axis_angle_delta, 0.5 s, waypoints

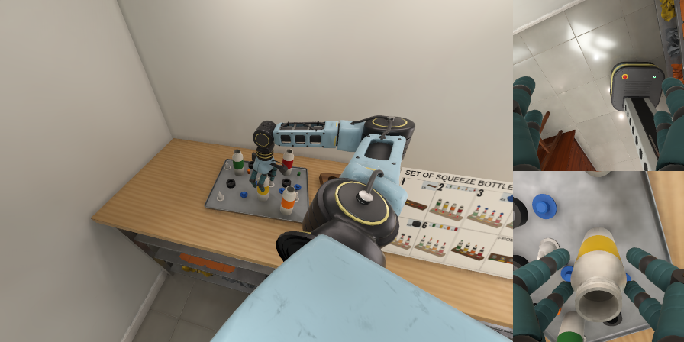R 346 -463 110, 0 0 -100, 0 100 0, 51, tips 19 -34 131, 19 33 131, -19 33 131, -19 -33 131. L 454 342 265, 0 0 -100, 0 -100 0, 112, tips 19 66 131, 19 -66 131, -19 -66 131, -19 66 131. Base. Head -54 44. Camera 100 -67 624, 42 -58 -70, -81 -58 0

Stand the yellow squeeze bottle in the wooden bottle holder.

right position: 0.0 0.0 -0.1; rotation: -0.32 -0.91 -0.26 0.1; gripper: 3.3; thumb: 0.0 0.9 0.0; index: 0.0 -1.0 0.0; middle: 0.0 -1.0 0.0; ring: 0.0 1.0 0.0
left position: 0.0 0.0 0.0
base: 0.0 0.0 0.0
head: 0.2 0.0
